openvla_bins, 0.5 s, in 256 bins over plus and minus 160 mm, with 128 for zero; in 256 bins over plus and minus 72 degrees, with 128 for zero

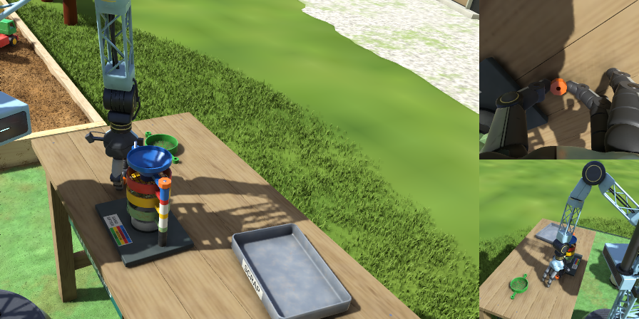R -364 61 1481, -12 85 51, 3 -52 86, 24, tips 0 -26 175, 30 94 176, 0 21 177, -30 95 176. Base. Camera 1652, 12 -85 -52

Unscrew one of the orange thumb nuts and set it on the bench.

127 136 133 128 128 128 15 128 130 127 128 128 128 128 127 128 128 128 128 128 128 128
